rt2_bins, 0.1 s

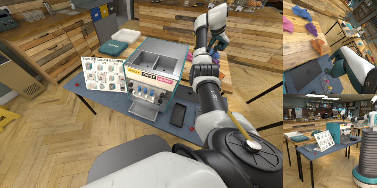R 470 -661 1119, -7 3 -100, -14 -99 -2, 15, tips 15 26 125, 16 67 126, 6 43 75, -10 40 67, -22 39 59. Base. Head -20 52. Camera 78 -31 1450, 56 -21 -80, -34 -94 1

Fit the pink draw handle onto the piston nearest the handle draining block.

0 117 123 113 129 138 138 217 128 128 128 128 128 128 128 128 128 128 128 128 128 128 128 128 128 128 128 128
